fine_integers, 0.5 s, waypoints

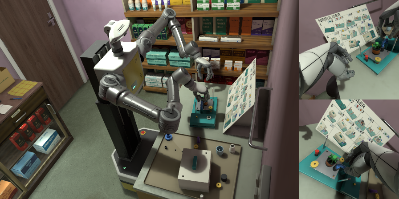R 525 57 120, 0 0 -100, 99 14 0, 16, tips 16 35 134, 26 67 136, 7 66 135, -11 43 71. L 487 293 108, 3 -37 -93, -98 19 -11, 32, tips 15 -27 134, 26 -75 135, 7 -75 135, -11 -44 71. Base. Camera 832 -1061 1168, -39 65 -65, 91 37 -18
52453,5718,11959,20634,23681,-40,1579,1589,3455,13446,2576,6721,13563,686,6587,13498,-1055,4338,7079,48704,29259,10842,18198,-22416,4628,3173,1469,-2683,13380,2592,-7464,13511,652,-7489,13503,-1101,-4368,7111,0,0,0

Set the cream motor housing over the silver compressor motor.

52575,5018,13060,20629,23684,-45,2466,1484,2927,13450,2573,7203,13533,695,7186,13509,-1056,4374,7061,48701,29272,10792,18200,-22413,4622,3170,1430,-2665,13398,2595,-7467,13509,654,-7492,13499,-1099,-4368,7120,1,-6,-4
